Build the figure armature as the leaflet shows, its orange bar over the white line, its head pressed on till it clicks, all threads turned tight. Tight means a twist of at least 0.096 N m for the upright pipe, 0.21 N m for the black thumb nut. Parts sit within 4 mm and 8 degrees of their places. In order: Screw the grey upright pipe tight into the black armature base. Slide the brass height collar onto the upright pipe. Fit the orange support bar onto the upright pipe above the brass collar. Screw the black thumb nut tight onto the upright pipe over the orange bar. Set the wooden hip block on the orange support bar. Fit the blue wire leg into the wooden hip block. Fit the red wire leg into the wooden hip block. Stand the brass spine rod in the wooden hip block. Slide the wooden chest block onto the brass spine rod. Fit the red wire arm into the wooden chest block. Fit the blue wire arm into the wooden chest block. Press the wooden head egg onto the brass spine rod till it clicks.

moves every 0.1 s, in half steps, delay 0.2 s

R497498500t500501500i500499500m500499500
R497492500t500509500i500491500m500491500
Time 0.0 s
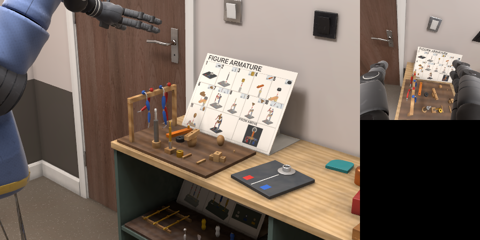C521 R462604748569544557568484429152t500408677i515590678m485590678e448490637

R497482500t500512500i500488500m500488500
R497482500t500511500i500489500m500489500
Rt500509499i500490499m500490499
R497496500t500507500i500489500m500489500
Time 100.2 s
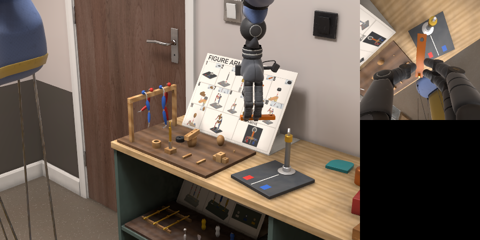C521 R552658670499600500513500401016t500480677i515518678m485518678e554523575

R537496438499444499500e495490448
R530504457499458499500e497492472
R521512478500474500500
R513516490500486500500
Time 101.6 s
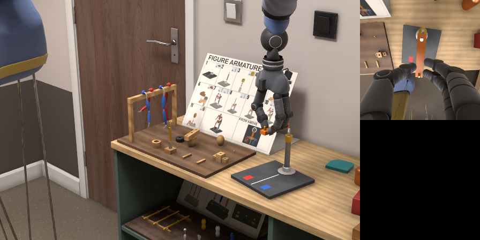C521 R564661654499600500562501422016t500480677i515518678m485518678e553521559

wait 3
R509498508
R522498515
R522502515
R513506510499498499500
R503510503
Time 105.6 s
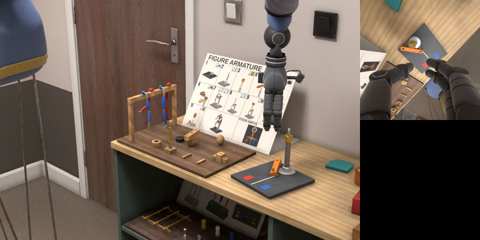C521 R568662664499600498474498403029t500473676i515525678m485525678e554526569

R506500525497570497500
R505504527497570497500e499516541
R506510525497570497500
R506516528497570497500
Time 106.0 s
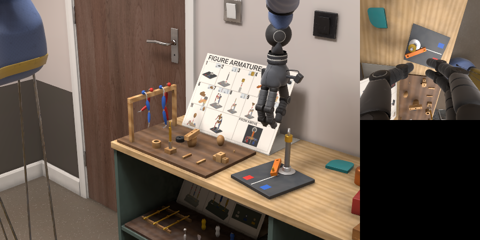C521 R570662669498600496430496429029t500473676i515525678m485525678e554530574

R506530525497568497500
R506542525497570497500
R508550527499570496500
R506558525499566496500
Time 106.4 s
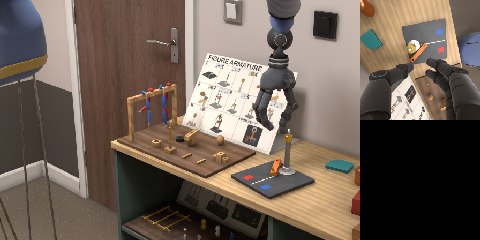C521 R572669676497600494403496478029t500473676i515525678m485525678e553536584

R505566521499558496500
R505566515499548496500e485548541
R502556510499534496500e487538534
R501542504500520497500e489530526
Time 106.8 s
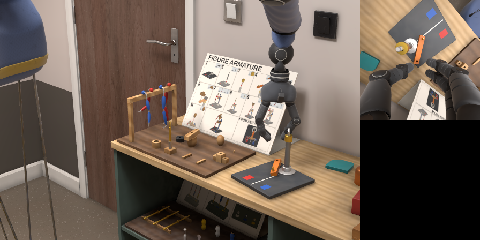C521 R573681680497600494401498517029t500473676i515525678m485525678e551544591

R499528499
R500512497501502499500
R497502497
hold
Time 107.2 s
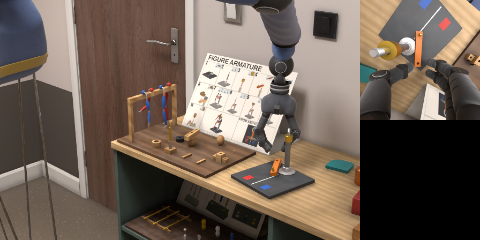C521 R574690681497600493405499530029t500473676i515525678m485525678e549550595

hold
R497498500
hold
hold
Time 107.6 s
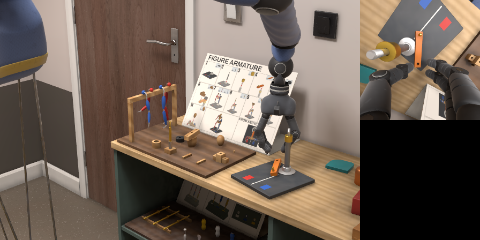C521 R574690681497600494405499530029t500473676i515525678m485525678e549550595

hold
R500500500497500494500
R503506500496500490500
R501522499
R501538496
